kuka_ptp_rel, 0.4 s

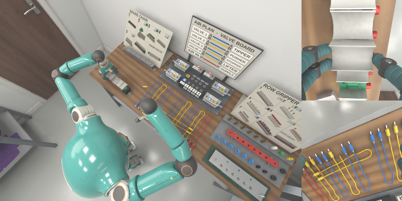R joints 127 39 -55 103 112 -109 8, 372 11 1088, 0 0 -100, 0 100 0, 126, tips 0 -75 146, 12 74 147, -12 74 147. L joints -28 85 68 120 -80 103 -142, 296 488 961, 2 0 -100, -96 -29 -2, 53, tips 0 36 146, 12 -34 147, -12 -33 147. Torso joints 404. Base. Camera 305 -184 1905, 14 34 -93, 86 -51 -6

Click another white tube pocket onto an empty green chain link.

L: PTP_REL {A1 -0.09, A2 -0.17, A3 -0.40, A4 0.20, A5 -0.29, A6 -0.40, A7 0.20}
L: GRIP(38.5)
